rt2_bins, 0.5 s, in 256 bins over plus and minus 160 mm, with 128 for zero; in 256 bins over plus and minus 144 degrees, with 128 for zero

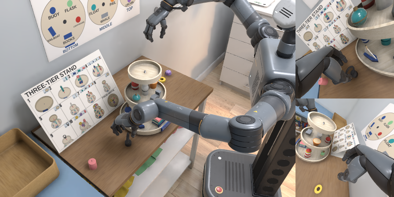R 599 -129 304, 0 0 -100, 77 64 0, 42, tips 17 18 124, 26 76 125, 6 76 125, -13 40 67. L 638 300 83, 0 0 -100, -93 37 0, 41, tips 17 -18 124, 26 -75 125, 6 -75 125, -15 -76 121. Base. Camera 393 1018 970, 16 -72 -68, -98 -21 0

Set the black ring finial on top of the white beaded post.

0 128 128 128 128 128 128 144 128 128 128 128 128 128 128 128 128 128 128 128 128 128 82 128 128 128 147 128 128 128 128 128 128 128 128 128 128 128 128 128 128 128
